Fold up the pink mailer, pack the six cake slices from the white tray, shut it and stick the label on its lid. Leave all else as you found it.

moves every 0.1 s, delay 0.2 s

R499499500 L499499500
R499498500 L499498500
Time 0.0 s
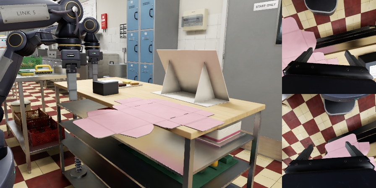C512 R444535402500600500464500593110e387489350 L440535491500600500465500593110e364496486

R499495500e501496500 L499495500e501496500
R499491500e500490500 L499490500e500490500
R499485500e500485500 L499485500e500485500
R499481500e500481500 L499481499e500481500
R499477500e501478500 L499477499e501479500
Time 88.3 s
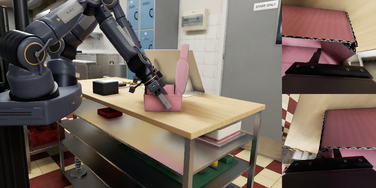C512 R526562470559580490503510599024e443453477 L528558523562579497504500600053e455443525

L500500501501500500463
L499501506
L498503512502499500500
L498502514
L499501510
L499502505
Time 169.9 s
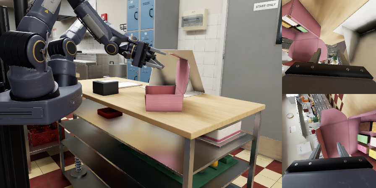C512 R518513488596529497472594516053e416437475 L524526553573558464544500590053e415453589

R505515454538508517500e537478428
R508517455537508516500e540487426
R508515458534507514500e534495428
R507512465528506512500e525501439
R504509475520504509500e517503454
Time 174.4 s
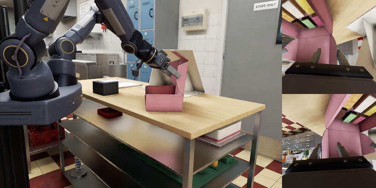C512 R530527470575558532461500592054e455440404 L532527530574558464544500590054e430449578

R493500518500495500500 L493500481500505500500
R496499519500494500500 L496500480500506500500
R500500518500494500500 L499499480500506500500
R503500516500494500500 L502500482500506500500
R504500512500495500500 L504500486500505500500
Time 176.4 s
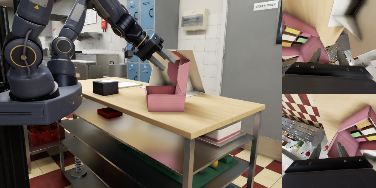C512 R523516457576564510447552567053e435425412 L525516542576564486556448564053e420431561

R535497510459472500500 L535496489541528499500
R539500518461471501500 L539500481538529500500
R533501520469475501500 L533501480530524501500
R523500516477481501500 L523501484522517501500
R513499509487489501500 L512499489513510500500
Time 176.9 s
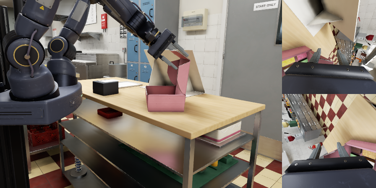C512 R537513458577563498436577496053e441428422 L539513542577563498563423492053e431429545

R505499503494495500500 L504499495506505499500
L500499499
R499499500 L499500500500500500500
hold
hold
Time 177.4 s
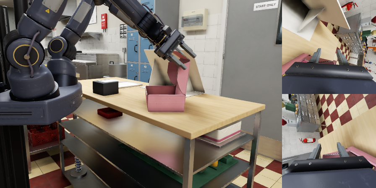C512 R544513462577564497439572468053e447431426 L546513537577564498559428464053e436431542

hold
R508499503500497500517 L502499497500497500517
R516500508500495500500 L505499494500495500500
R513501515 L505500484
R502501521 L500502479
R493503525 L495504476
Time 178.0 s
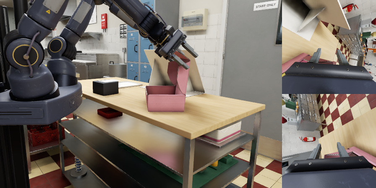C512 R548513464577564500440572465053e449433426 L547513536577564501561428467053e438431538

R490508521 L492508479
R490512514 L490512484
R489513507 L488513491
R483509504 L483508495
R477504502 L477504495
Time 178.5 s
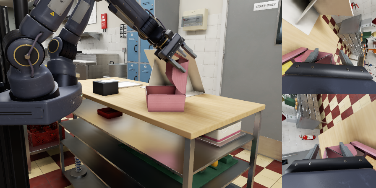C512 R546517473577564501440572465070e451435432 L545517526577564501561428467070e439430525

R471501501 L472502496
R467502500 L468502497
R465506500 L466506497
R464510499 L464510497
R463515499 L464515497
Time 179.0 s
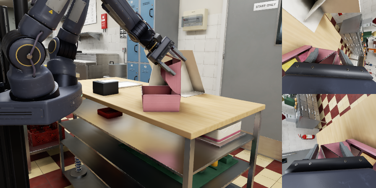C512 R535519474577564501440572465070e445431433 L534519525577564502561428467070e433427517

R464521499 L464521498
R468526499 L469526498e503505484
R474529499 L474529499
R480525499 L481525499
R485520499 L485520499
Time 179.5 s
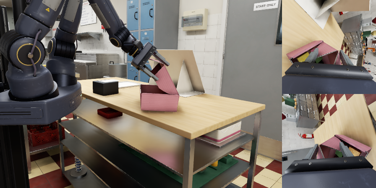C512 R517526474578563501441573466071e441429435 L516526524578563501559426468071e428425509

R491511499499500501500 L492511499
L495504500
R498500500500500500497 L498500500500500500497
R499500500500500500496 L498500500500500500503
R499500500500500500514
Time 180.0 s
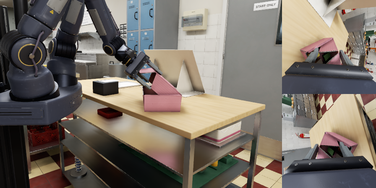C512 R511534474577564501440572465071e443431438 L510534524577564502561428467070e432428504

hold
hold
hold
R499499499500499500486 L499499500500500500496
hold
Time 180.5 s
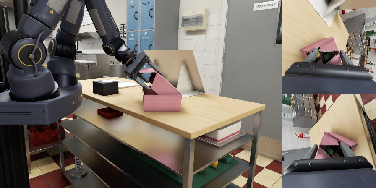C512 R511534474577564501440572465084e443431438 L510534524577564501561428467074e432428504

R499499500500500500500
L499499499500500500506
hold
hold
L499500500
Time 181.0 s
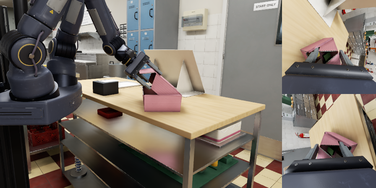C512 R511534474577564501440572465070e443431438 L510534524577564501561428467070e432428504

R498496494
R496490484
R495486478500502504500
R495485481501505513500e487489471
R496485488503508520500e495494464
R496487494504509523500e506502463
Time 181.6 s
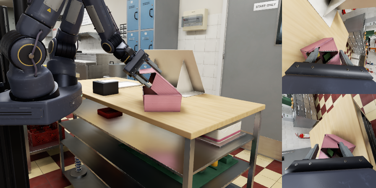C512 R510531469576566500439571465070e440428433 L510534524577564501561428467070e432428504

R496489496503508524500e515508466
R495489498503508524500e519512471
R495487498503510528500e522515479
R493486499504512535500
R493486503505512535500
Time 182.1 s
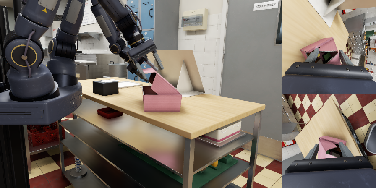C512 R508525465545589496412544480070e443429415 L510534524577564501561428467070e432428504

R494487508504509528500
R496491520502506517500
R497495540
R498505551500501502500
R499521546
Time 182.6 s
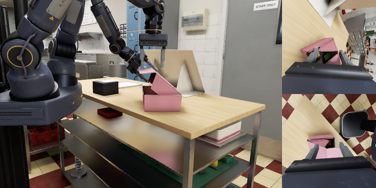C512 R506518468497600499400497497070e455438415 L510534524577564502561428467070e432428504

R501532528 L500497504
R500533513 L502490512
R499524503 L507484519499499501500
R499512499 L514480520496499504500
R499504499 L518482514494499506500
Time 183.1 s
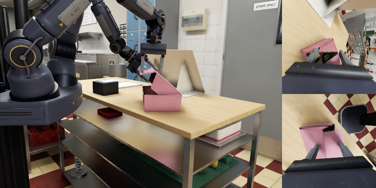C512 R506528487495600499400495498070e463445429 L511533526577564501561428467069e431427507

L517487508493498507500
L514493502493497508500
L514494500493497508500
L514493499493497507500
L514493499492498507500
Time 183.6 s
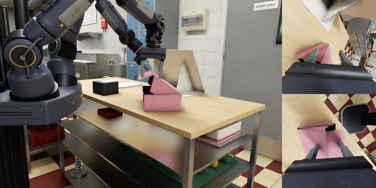C512 R506531487495600499400495498070e463446429 L519526532569572497569432476069e427424532

L513494497492498508500
L515495497491497509500e512514523
L526497491485496515500e527522519
L537498486479494521500e544534518
L542505475477496523500
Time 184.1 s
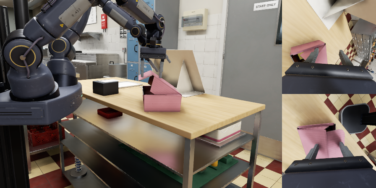C512 R506532487495600499400495498070e463446429 L526523532559581491580441489069e429431552

L540516461479500521500
L537525451480502518500
L534527449482503516500
L529528453485502514500
L520528457489502510500
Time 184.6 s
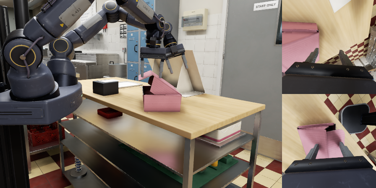C512 R506532487495600499400495498070e463446429 L546529517527588462596474507069e456453554

L512529458493501506500
L505530460
L497529465
L489522474
L488512487
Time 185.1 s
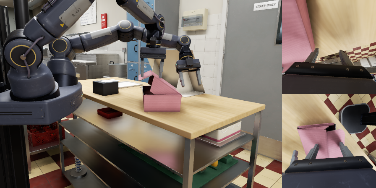C512 R506532487495600499400495498070e463446429 L555544495511584446599492507069e473477541

L492504495
hold
L499499500
hold
hold
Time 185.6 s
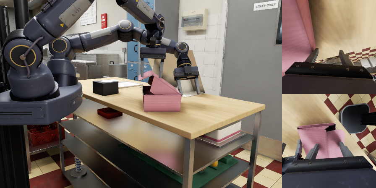C512 R506532487495600499400495498070e463446429 L552551488511584446599491508069e473476540

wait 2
L499499500
L498499501
hold
L499499500
hold
R499500499500500499500
R500501499500500494500 L496499499
R502503499500501487500 L494499498
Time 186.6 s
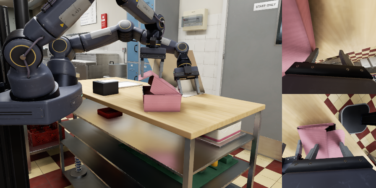C512 R506532487495600499400495498070e463446429 L552551488511584446599491508069e473477541

R506507500501501482500 L495499499
R510511500501500482500
R511512500500500488500 L498501499500501500500
R510511500500500494500
R505512500500500494500
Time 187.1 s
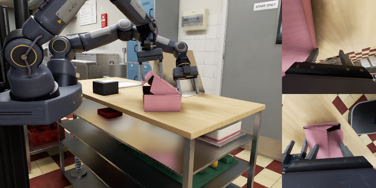C512 R509534487517599500401517499070e459441429 L550551488512584446599491508069e473475541

R499514499500500492500
R495514499500500490500 L498500500
R495513499500500492497
R496510499500500500509
R496507499500500509500
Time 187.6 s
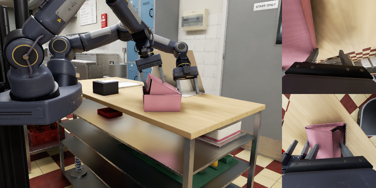C512 R511541487530595500405530499071e457440433 L550551488511584446599491507069e473476541

R497504499500500514500
R497503499500500517500 L499499500
R498502499499500520500 L502493506
R498503499499500523500 L504485515
R497505499500500520500 L506474528
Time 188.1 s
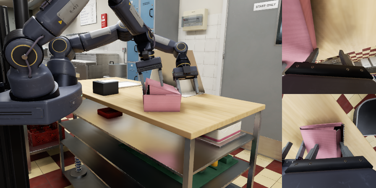C512 R509544487519598500402519499070e461444432 L550551488511584446599491507069e473476541

R496508500500500515500 L503468537500499500500
R497508500500500509500 L493466547505495498500
R498507500 L481470552511491496500
R498504499 L471472556515489494500
L465476556516488494500
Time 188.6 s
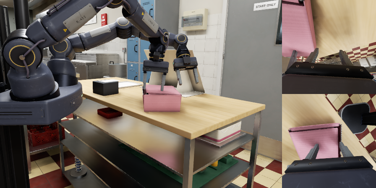C512 R509546487490600499400490499070e470454432 L552539503513585448599490509069e469470547

R498502499 L463480553514489494500
L464485546511491496500
L461491545507494498500
L456494546
L455497544
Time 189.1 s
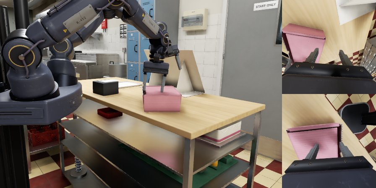C512 R509547487490600499400490499070e470455432 L536528530530592474594476524069e446444556

L459498538
L467499529
L476500520
R498501499500500501500 L487500510
L495499503501500500500
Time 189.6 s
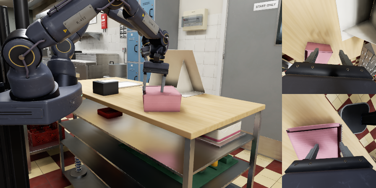C512 R509547487490600499400490499070e470455432 L516527552532592477593474526069e428436564

hold
L499499499
hold
hold
hold
hold
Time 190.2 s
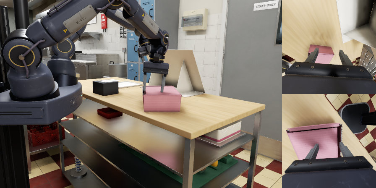C512 R509547487491600499400491499070e470455432 L513527555531592478593474526069e425435565

hold
L500499498
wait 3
R499489499500500501460 L490498505498494505460
R501478497501500501460 L480498513496487511500
R509467488504500500460 L468497522494479518500
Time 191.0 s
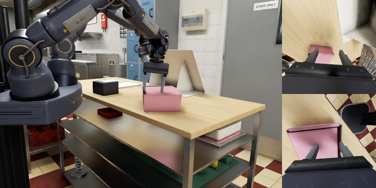C512 R509547487490600499400490499070e470455432 L513527554531592478593475526069e425435565

R518465475507500499500 L459498527492474523500
R529468463511501497460 L454497531491470526500
R535474456513501497500 L451497533490468528500
R539476452514500497500 L451497534490468529500
R539476451515500497500e501510456 L449499535489467529500
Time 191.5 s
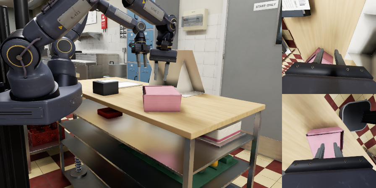C512 R517532476493599510400493499030e467450421 L495526568507596474576512564030e423434564

R536478454514500497500 L448503534484468523500
R531481459512501497500 L446507534478469516500
R523485471509500497500 L446511535472470508500
R517489478506500498500 L445515535469470504500
R509494489503500499500 L449515532470472501500
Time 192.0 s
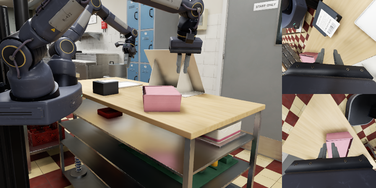C512 R535521453498594533400499498016e466453401 L469527586491583445520555581029e422439572

L456513527474476500500
L465510521480481501500
R499500499 L475507515486486501500
L487503507493493500500
hold
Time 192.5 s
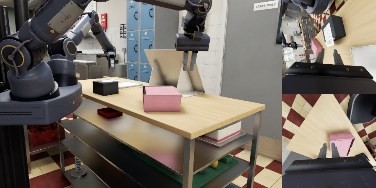C512 R539519449499593537400500498016e467456398 L447534601520551416489586550029e415455590

hold
L499500498500500500500
L499500499
hold
hold
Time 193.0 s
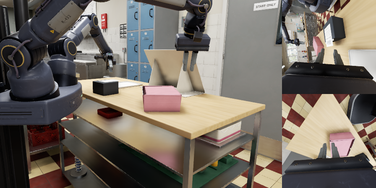C512 R539520449499593537400500498016e467456398 L445535602524547415487588545029e413458593

hold
L501508493494501495500
L503518487488502488500
L504524483483502484500
L506522480483502484500
L507518476488501488500
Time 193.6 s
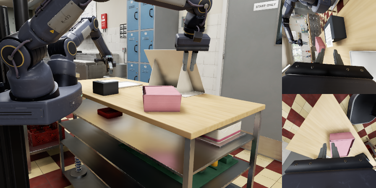C512 R539519449499593537400500498016e467456398 L446538600526538411494592538029e413464596

L508513473494500494500
L508507472498500498500
L507504475
L503501485
L501500494501500500500
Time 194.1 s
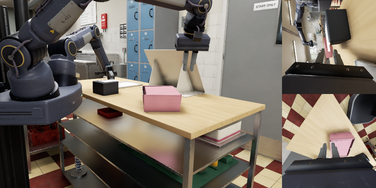C512 R539519449499593537400500498016e467456398 L450547588529516406511597520029e414475600

hold
L499499499
L499499499500500500494
hold
L499499499500500500494
hold
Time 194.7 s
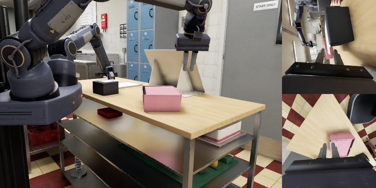C512 R539519449499593537400500498016e467456398 L451548584529517406511597521029e415473600

L499499499500500500494
hold
L499499499500500500494
hold
L499499499500500500496
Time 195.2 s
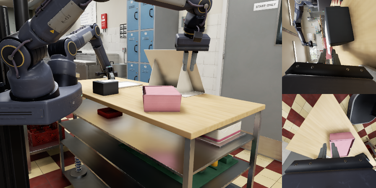C512 R539519449499593537400500498016e467456398 L451548584529517406511597520012e415473600

hold
L499499499500500500497
hold
R499500499
L500499499
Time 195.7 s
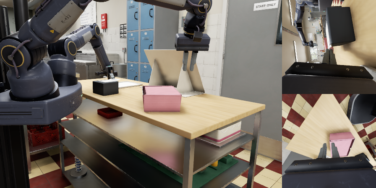C512 R539519449499593537400500498016e467456398 L451547584528516405511598519000e414473600

L499494499503500499500
L498488498505499498500
L496484496507499498500
L492482492509499497500
L488481487510499496500
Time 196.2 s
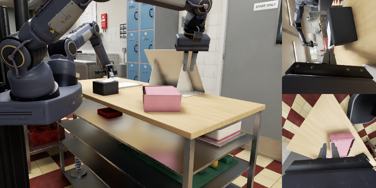C512 R539520449499593537400500498016e467456398 L450544584529519406512597523000e414470599

L484478484511498496500
L482477483510498496500
L481475483510498496500
L481476483510499497500
L482476482510498497500
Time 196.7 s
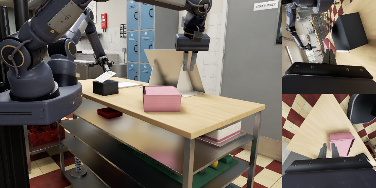C512 R539520449499593537400500498016e467456398 L444534577534532412517590540000e407452589

L482477482510498496500
L482478482509498496500
L483480483508500497500
L490485488507507498500
L497491495507515498500
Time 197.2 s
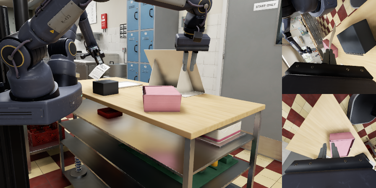C512 R539520449499593537400500498016e467456398 L435522569539545420521581555000e399434573

L503496500509524498500
L506498501511530498500
L510500503514536497500
L514501506516541495500
L520501509516543495500
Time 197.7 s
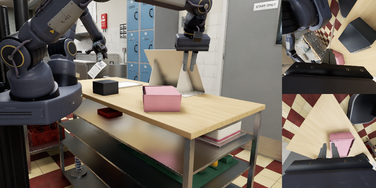C512 R539520449499593537400500498016e467456398 L435519567511557419545570555000e399430567

L526501510516544495500
L531501509515544495500
L535500507515545495500
L541500503514546496500
L544501498513545497500
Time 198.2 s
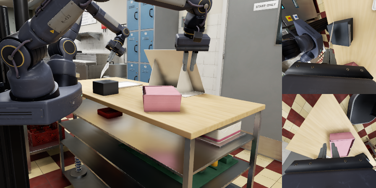C512 R539520449499593537400500498016e467456398 L448520572464578448583553521000e409433569

L547501492512545499500
L549501486512545501500
L552502478513547503500
L553503470514547504500
L551503461515546506500
